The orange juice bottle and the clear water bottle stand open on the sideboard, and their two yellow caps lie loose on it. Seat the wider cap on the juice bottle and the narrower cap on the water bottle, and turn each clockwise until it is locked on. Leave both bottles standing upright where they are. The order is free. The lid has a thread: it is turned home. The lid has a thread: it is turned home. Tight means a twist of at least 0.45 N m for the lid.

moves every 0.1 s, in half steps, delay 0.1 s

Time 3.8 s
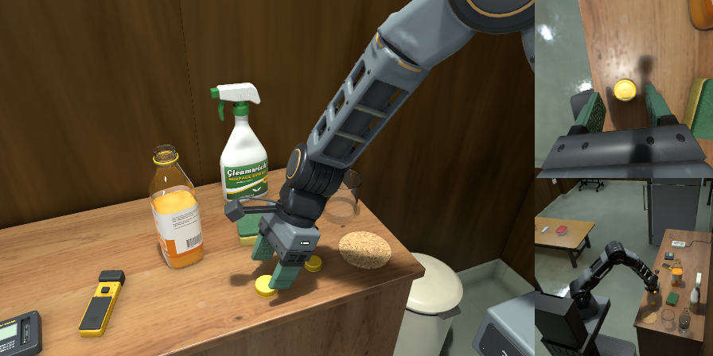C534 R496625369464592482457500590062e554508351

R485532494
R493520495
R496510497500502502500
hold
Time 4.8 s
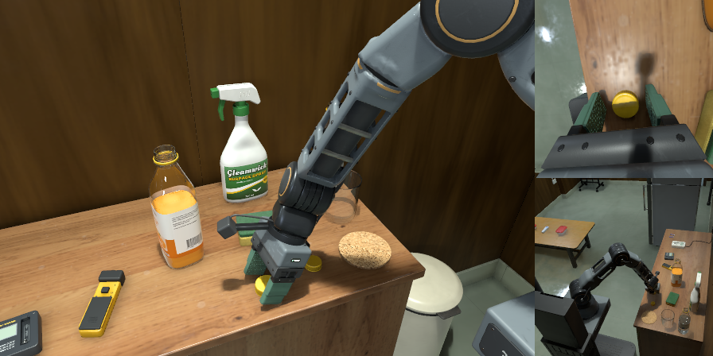C534 R494631367463591483458500591062e550514352

R500500500500500500460
R500500500500500500460
R500500500500500500460
hold
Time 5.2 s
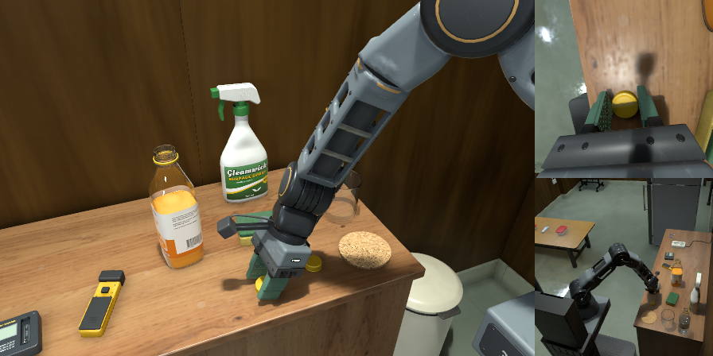C534 R494631367463591483458500591040e550514352

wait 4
R500486502
R498466502
R496432501500498500500
R496404499
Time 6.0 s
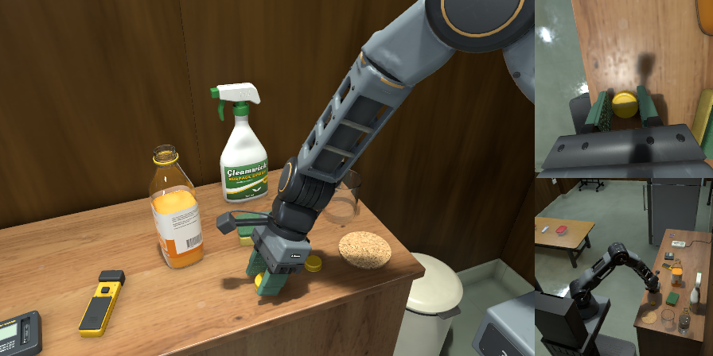C534 R493627368463591483458500591039e551511351

R496386501500496498500
R496384501500496498500
R493384503500494500500
R491384505498494500500
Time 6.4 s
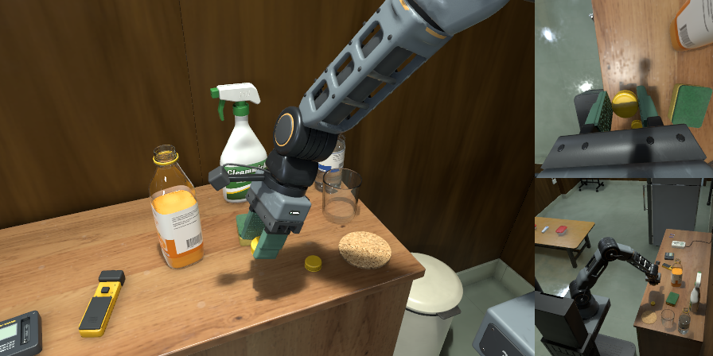C534 R492605368464591482456500590039e561499345

R482386510498494500500
R469390516500494500500
R450402525500494500500
R432418535500494500500
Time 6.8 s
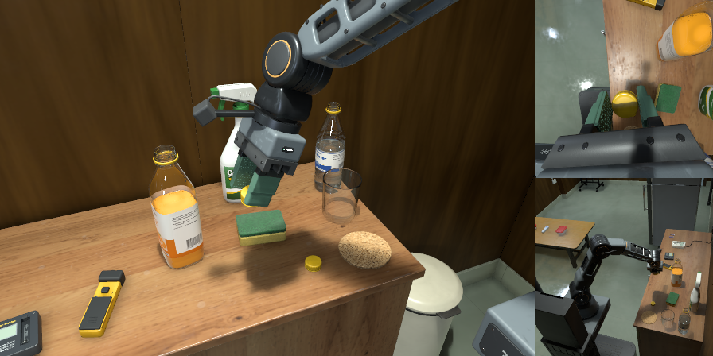C534 R490583369464591481453500588039e568493340

R415444545500494500500
R404466551500494502500
R400488552500496502500
R404502549500496502500
